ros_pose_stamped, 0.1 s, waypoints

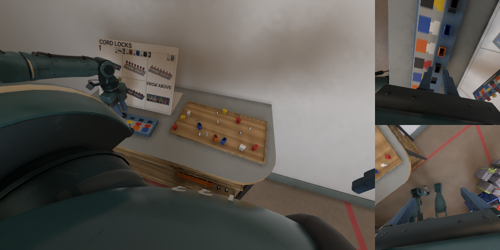R 343 -176 1032, 0 0 -100, 0 -100 0, 110. L 284 598 822, 0 -1 -100, 92 40 0, 25. Base. Head 40 48. Camera 90 50 1281, 52 43 -74, 64 -77 0
right_pose: {position: {x: 0.3433, y: -0.1764, z: 1.0319}, orientation: {x: 1.000, y: 0.000, z: 0.000, w: 0.000}}
right_gripper: {position: 0.1100}
left_pose: {position: {x: 0.2843, y: 0.5980, z: 0.8219}, orientation: {x: 0.549, y: 0.836, z: -0.003, w: 0.002}}
left_gripper: {position: 0.0254}
base: {forward: 0.0000, left: 0.0000, turn_left: 0.000}
head: {pan: 0.690, tilt: 0.837}

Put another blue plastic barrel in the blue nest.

right_pose: {position: {x: 0.3434, y: -0.1763, z: 1.0319}, orientation: {x: 1.000, y: 0.000, z: 0.000, w: 0.000}}
left_pose: {position: {x: 0.3148, y: 0.5454, z: 0.8519}, orientation: {x: 0.607, y: 0.794, z: -0.002, w: 0.002}}
base: {forward: -0.0002, left: -0.0001, turn_left: 0.000}
head: {pan: 0.687, tilt: 0.836}
